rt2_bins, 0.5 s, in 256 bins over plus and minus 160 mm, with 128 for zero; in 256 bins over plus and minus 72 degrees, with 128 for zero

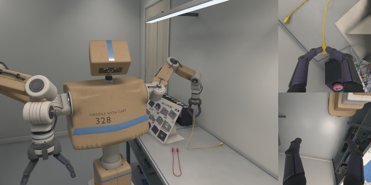R 338 -319 270, 0 0 -100, 0 100 0, 126, tips 0 -74 146, 0 74 147. L -61 682 168, 0 0 -100, -65 -76 0, 4, tips 0 9 144, 0 -11 145. Base. Camera 931 -299 699, -86 45 -25, 46 89 0

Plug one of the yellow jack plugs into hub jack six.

0 128 128 128 128 128 128 0 128 128 128 128 128 128 106 123 138 128 128 122 254 128 128 128 128 128 128 128 128 128
